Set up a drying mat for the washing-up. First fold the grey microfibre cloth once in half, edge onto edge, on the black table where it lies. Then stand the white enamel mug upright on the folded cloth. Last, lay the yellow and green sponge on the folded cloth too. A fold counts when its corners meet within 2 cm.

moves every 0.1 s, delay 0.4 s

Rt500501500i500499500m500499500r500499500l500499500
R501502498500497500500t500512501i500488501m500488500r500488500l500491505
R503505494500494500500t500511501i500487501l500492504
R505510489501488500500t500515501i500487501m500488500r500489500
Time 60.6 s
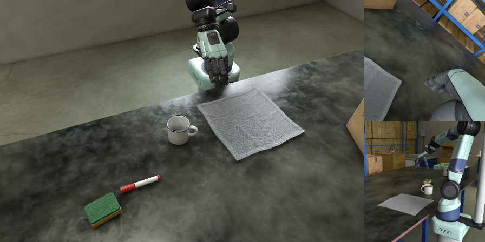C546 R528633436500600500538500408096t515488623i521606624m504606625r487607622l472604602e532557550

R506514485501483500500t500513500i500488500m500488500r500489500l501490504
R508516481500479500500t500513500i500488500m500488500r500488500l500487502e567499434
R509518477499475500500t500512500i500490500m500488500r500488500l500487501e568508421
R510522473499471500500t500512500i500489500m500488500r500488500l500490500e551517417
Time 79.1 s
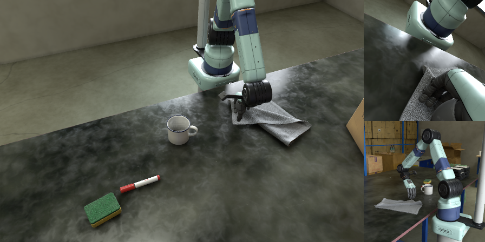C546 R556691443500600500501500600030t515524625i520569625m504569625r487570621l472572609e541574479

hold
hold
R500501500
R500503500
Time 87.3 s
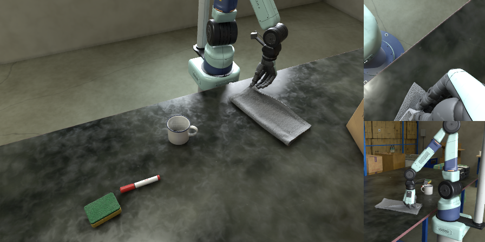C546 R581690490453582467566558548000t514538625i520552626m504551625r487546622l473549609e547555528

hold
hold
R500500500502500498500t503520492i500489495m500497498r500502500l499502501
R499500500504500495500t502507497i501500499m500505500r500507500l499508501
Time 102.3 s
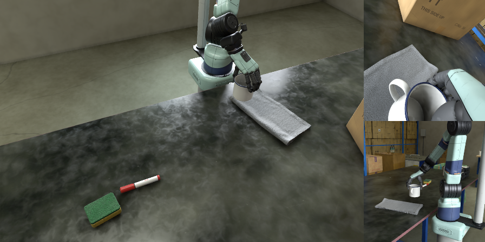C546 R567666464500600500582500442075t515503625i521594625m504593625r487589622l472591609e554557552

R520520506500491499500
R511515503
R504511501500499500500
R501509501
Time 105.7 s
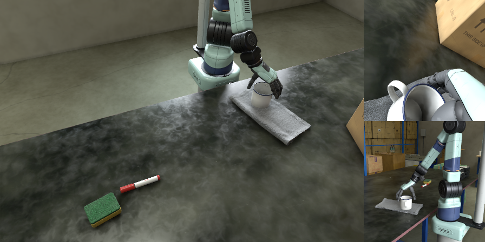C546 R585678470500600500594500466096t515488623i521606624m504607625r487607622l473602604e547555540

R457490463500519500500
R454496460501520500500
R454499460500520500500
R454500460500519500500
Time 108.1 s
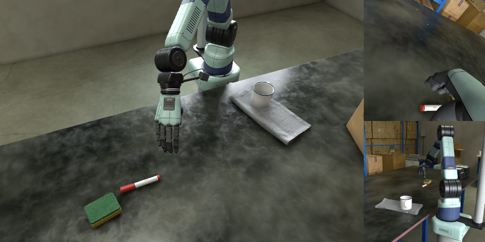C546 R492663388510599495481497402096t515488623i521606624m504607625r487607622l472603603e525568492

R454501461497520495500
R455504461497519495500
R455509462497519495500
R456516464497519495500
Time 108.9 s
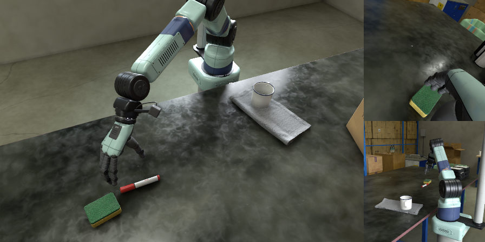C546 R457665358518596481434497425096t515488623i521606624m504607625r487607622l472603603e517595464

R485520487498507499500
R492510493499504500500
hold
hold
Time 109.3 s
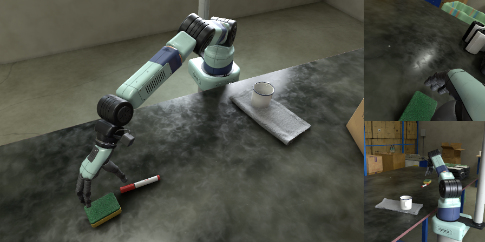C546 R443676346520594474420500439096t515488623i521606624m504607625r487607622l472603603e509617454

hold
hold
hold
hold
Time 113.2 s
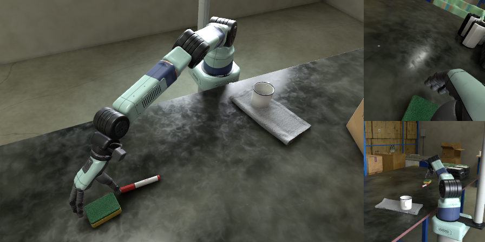C546 R440682344519594472418500443096t515488623i521606624m504607625r487607622l472603603e508622453

R500512500
R500505500
hold
Rt500510502i500492502m500494500r500494500l500495503
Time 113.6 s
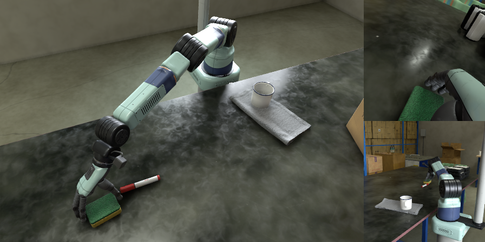C546 R440692344520594472418500443096t515488623i521606624m504607625r487607622l472603603e507626453

Rt500511502i500490502m500488500r500488500l500491504
Rl500495503
Rt500506500i500494500m500495500r500496500l500496502
Ri500495500m500495500r500496500
Rt500503501i500499500m500499500r500495500l500498501
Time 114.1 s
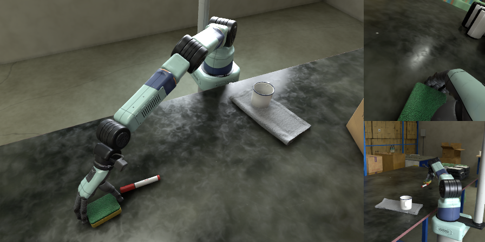C546 R440693344520594472418500443096t515492624i521602625m504604625r487603622l472601604e507626452

Rt500509501i500496501m500496500r500493500l500497501
Rt500515501i500494501m500496500
R500499500t500516501i499493501m500495500
R500495500
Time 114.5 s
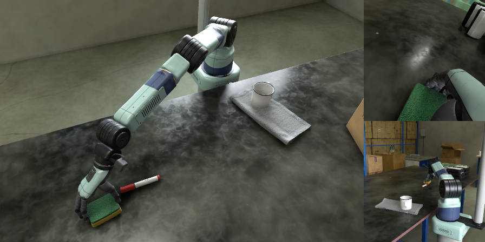C546 R440693344520594472418500443084t516497624i521595625m504596625r487596622l472594607e507626452

R500490500i500495500m500496500r500496500l500499501
R500480500t499506500i500496500m500497500
R500474500t499504500i500498500m500498500
R500475500t499502500r501496500l500499500
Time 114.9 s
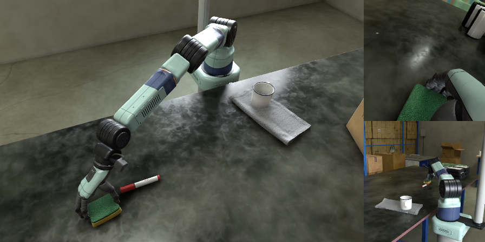C546 R440693344520594472418500443075t516503625i521593626m504593625r487592622l472591608e507626452

R500483500t499502500i500499500
R500490500t499502500i500499500
Rt499502500m500499500r500497500
Ri500499500l499503499
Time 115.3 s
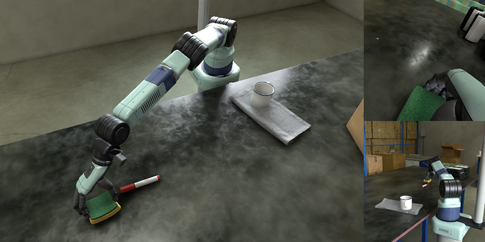C546 R440685344520594472418500443073t516504625i521591626m504592625r487591622l473589609e507623453

hold
Rt500503500i501500500
R503499501500499500500
R508495504500498500500
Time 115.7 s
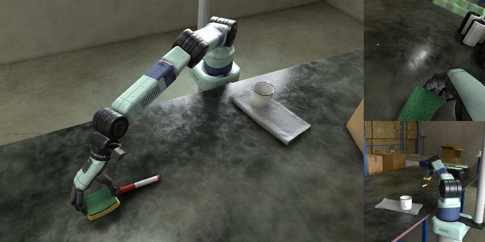C546 R440682344520594472418500443078t515500624i521592626m504592625r487590622l473586610e507622454

R518488510500495500500i500499500
R529481517500492500500
R539479523500489500500
R546481526500487500500
R550486528500486500500
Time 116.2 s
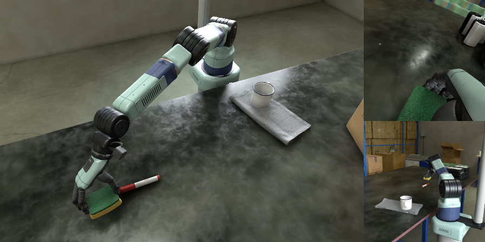C546 R443680346521594472419500441080t516498624i521593625m504592625r487590622l473586610e509616455

R551491529501486500500e516455529
R552496530501486500500e513461529
R552499529501486500500
R552500529500486500500
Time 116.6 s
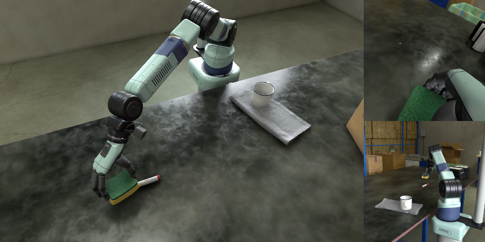C546 R459673355524594475429500429080t516498624i521593625m504592625r487590622l473586610e516595464

R552500529500486499500
R551500529501486499500
R551500529501485500500
R551500529500485500500
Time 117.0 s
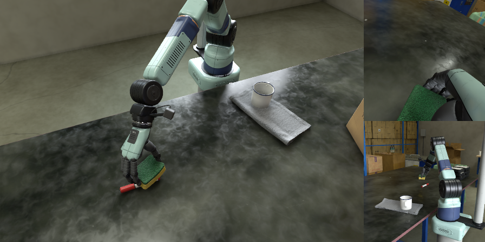C546 R479672367528594480444499417080t516498624i521593625m504592625r487590622l473586610e520581475

R552500529500486499500
R552500529501486499500
R552500529501486500500
R552500529500486500500
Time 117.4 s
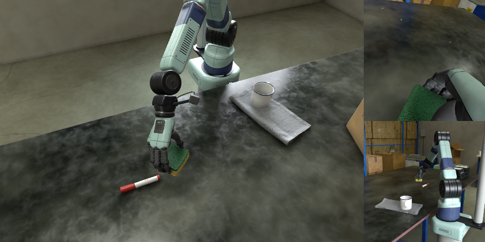C546 R499672379531594486460499408080t516498624i521593625m504592625r487590622l473586610e521572487

R552500529500486499500
R551500529500486499500
R552500529501486500500
R552500529500485500500
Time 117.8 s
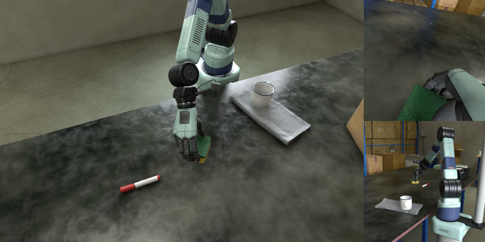C546 R519672390533594492478500403080t516498624i521593625m504592625r487590622l473586610e523567496

R553500529500485500500
R552500529500486499500
R552500529501486499500
R552500529501486500500
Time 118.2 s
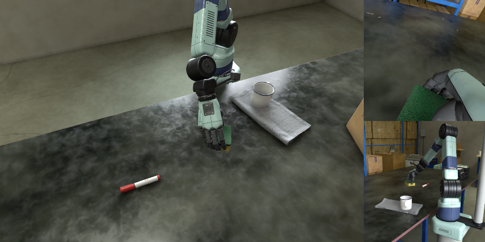C546 R539672402534594499496500400080t516498624i521593625m504592625r487590622l473586610e525563503

R552499529500486500500
R553500529500486500500
R552500528500486500500
R553502529500486499500
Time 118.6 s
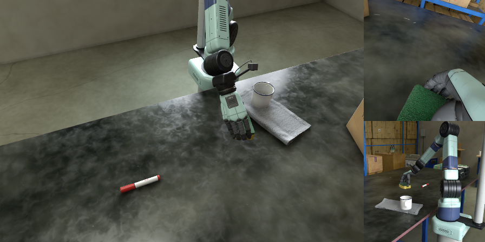C546 R559672413534594505515500401080t516498624i521593625m504592625r487590622l473586610e528561508

R552503529500486499500
R550510528501486500500
R548518527501487500500
R545527524500488500500
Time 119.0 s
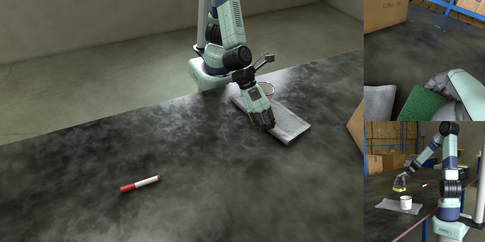C546 R579672425532594511533500406080t516498624i521593625m504592625r487590622l473586610e531559511

R540532522500489499500
R532531518500491500500
R521525512500494500500
R512518506
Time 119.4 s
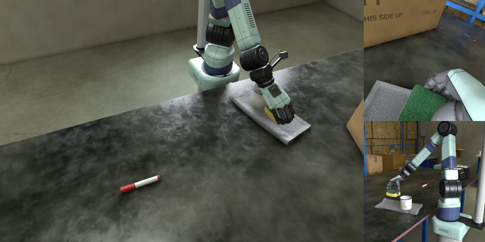C546 R598678435530594517549500413080t516498624i521593625m504592625r487590622l473586610e531561505

R505513502
R502509501
R500504500500500499500
R500501500
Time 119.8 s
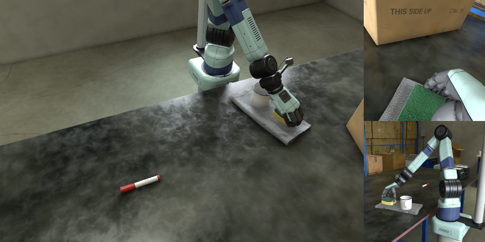C546 R607688441528594519557500418080t516498624i521593625m504592625r487590622l473586610e525569491

hold
hold
Rt499503501i499500500m500501500r500499500l500503499
Rt499497501i500505500m500506500r500506501l499510497
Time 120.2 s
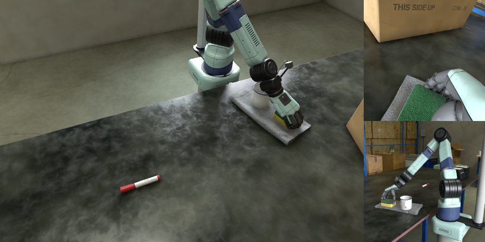C546 R607690441528594519557500418080t516498624i521593625m504592625r487590622l473586610e522572487

Rt499492500i500509500m500512500r500513500l499516494
Rt500492499i500510499m501512500r500512500
Rt500494499i500507499r500510499l500509496
Rt500496499r500506499l499507496
Rm500501500
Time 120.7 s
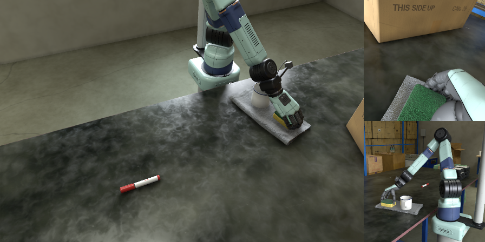C546 R607690441529594520557500418091t515493624i521599626m503598626r487596622l473593608e522572487

hold
R500497500t500501501r500501500
R500491500
R500480500
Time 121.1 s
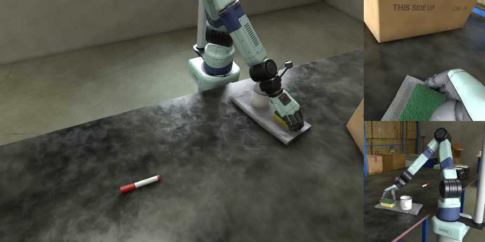C546 R607690441529594520557500418096t515486622i521605625m504606625r487606621l472602603e522572487

R499467499e538469545
R498456497e543468556
R496449493l500502499e536474557
R493448490e524482549
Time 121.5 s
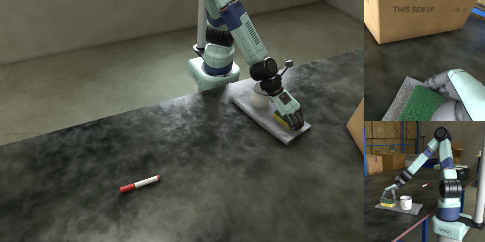C546 R607687441529594520557500418096t515488623i521605625m504606626r487607621l472602603e525568491

R491449488e515489540
R491457489
R493469491
R496483495
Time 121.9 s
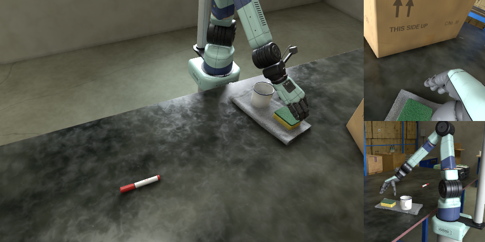C546 R606669439529594519557500418096t515487623i521604625m504606626r487607621l472603603e538558512

R498492498
hold
R500500500
hold
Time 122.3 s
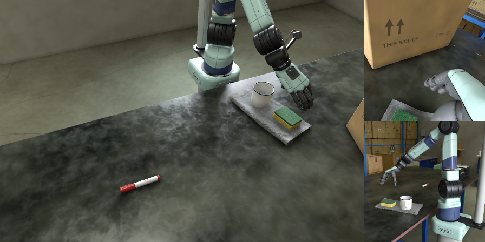C546 R603656435529594519557500418096t515487622i521604625m504606626r487607621l472604602e541556520

hold
hold
hold
hold
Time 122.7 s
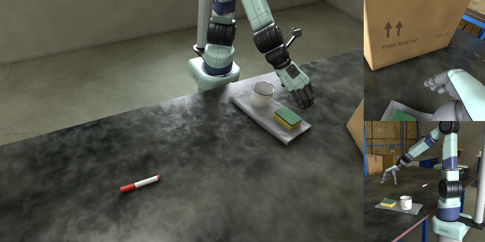C546 R603655435529594519557500418096t515487622i521604625m504606626r487607621l472604602e541556521

hold
hold
hold
hold
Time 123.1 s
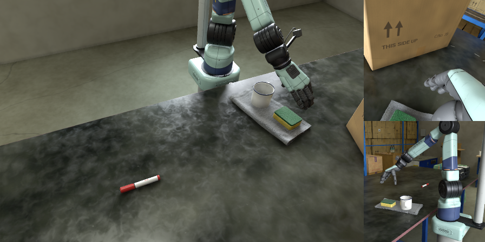C546 R603656435529594519557500418096t515487622i521604625m504606626r487607621l472604602e541556521

hold
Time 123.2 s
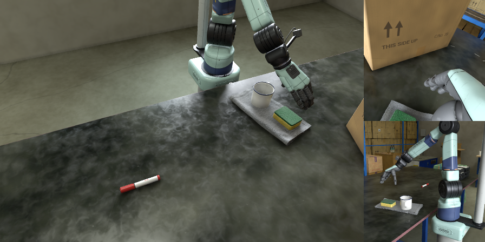C546 R603656435529594519557500418096t515487622i521604625m504606626r487607621l472604602e541556521

hold
hold
hold
hold
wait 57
done
